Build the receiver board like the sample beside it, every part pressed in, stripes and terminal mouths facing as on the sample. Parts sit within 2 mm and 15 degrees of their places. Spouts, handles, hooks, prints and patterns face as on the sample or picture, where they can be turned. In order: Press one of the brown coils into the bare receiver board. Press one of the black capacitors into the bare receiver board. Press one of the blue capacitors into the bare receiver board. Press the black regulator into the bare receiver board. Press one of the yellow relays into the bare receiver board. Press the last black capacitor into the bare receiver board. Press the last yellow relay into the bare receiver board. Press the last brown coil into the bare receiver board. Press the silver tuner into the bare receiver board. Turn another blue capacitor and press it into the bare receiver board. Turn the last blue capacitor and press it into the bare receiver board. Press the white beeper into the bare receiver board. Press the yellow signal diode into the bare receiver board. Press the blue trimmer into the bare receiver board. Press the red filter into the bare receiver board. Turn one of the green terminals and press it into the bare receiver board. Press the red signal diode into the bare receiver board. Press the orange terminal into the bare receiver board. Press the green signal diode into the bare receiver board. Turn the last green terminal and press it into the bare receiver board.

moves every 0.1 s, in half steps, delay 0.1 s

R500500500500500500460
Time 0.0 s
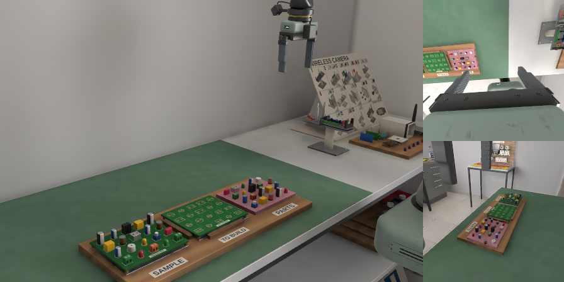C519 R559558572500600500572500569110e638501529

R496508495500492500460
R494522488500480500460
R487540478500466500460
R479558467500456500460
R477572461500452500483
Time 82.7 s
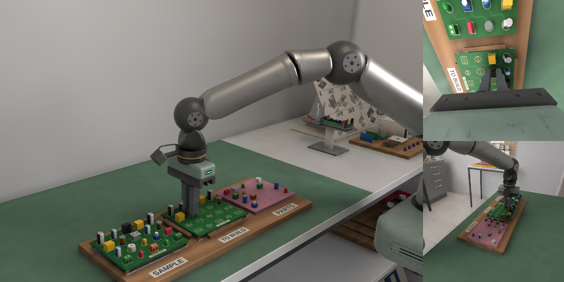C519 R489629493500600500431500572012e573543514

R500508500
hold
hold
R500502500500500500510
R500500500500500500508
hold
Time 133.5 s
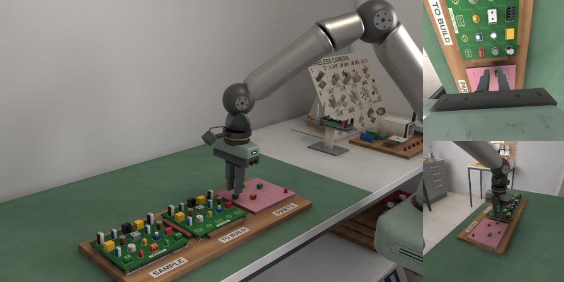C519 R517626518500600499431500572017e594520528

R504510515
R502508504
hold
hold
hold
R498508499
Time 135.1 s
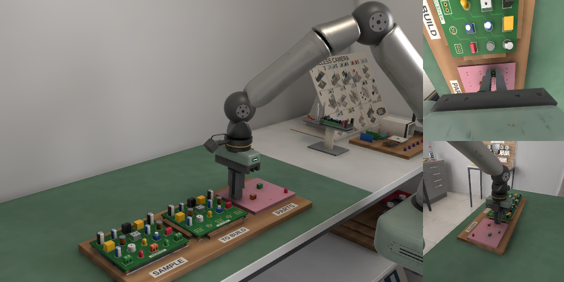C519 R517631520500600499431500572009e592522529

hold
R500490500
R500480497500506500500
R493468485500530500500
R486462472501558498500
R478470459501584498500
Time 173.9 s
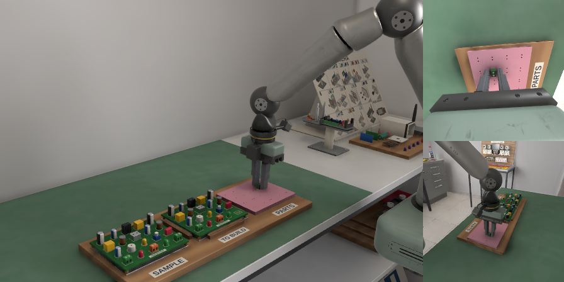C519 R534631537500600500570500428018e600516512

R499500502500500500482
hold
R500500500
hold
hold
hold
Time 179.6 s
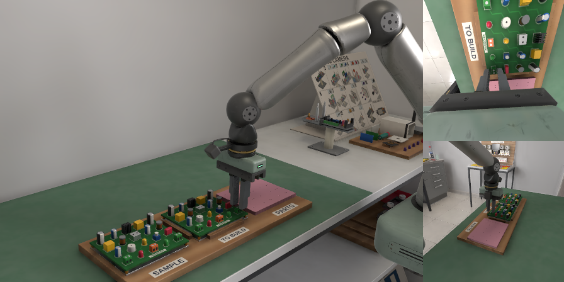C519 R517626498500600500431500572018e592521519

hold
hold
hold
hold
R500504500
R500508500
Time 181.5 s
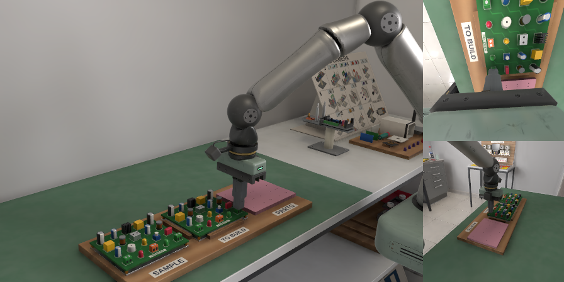C519 R517627498499600500431499572000e592521519

R500514500
R500504500
R500494500
R500486500
hold
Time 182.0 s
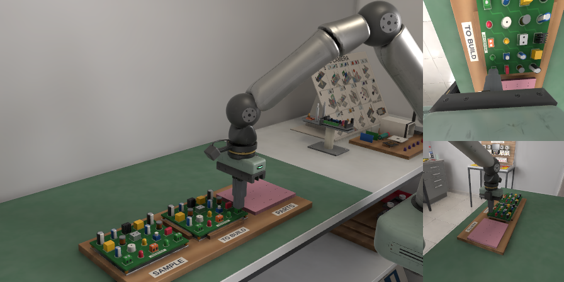C519 R517626498500600500431500572000e592521519

R499496502
hold
R500500500
R501498498
R500486500
R500468500
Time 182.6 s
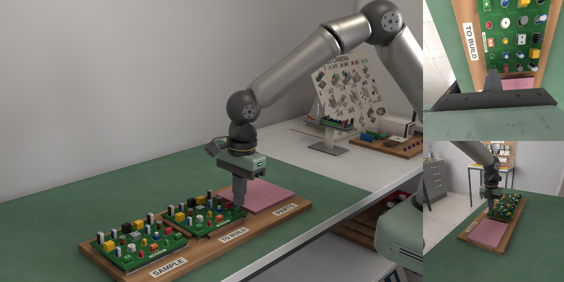C519 R517625498500600500431500572000e593520519

R502446501
R505428504500500500540
R514420515500500500540
R525424523500500500540
R532438531500500500531
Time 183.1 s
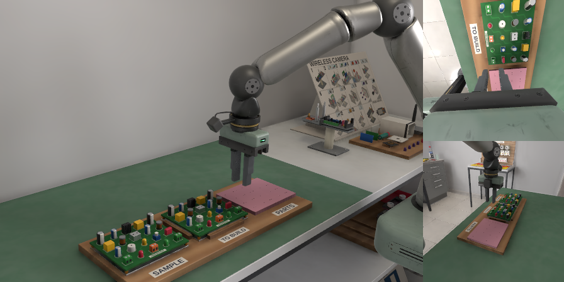C519 R520607501500600500431500572049e603513521

R532456531
R525472523
R517484515
R507494508
hold
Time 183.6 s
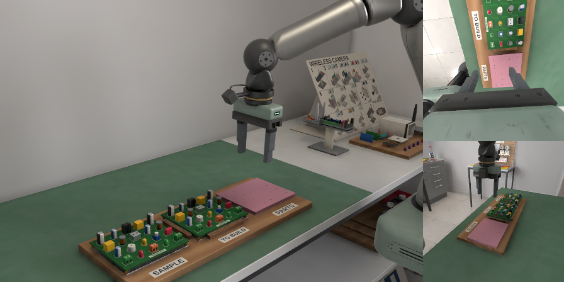C519 R526598507500600500431500572070e610509522

hold
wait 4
R502500501
hold
R500500500
hold
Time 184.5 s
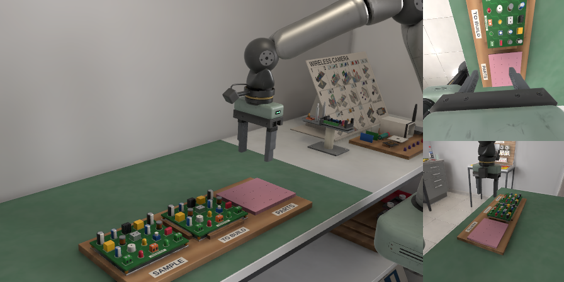C519 R526598507500600500431500572070e610509522

hold
hold
hold
hold
hold
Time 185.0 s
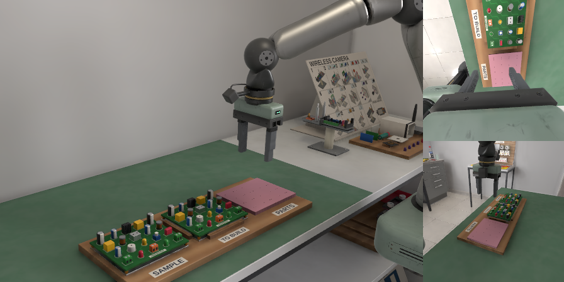C519 R526598507500600500431500572070e610509522

done
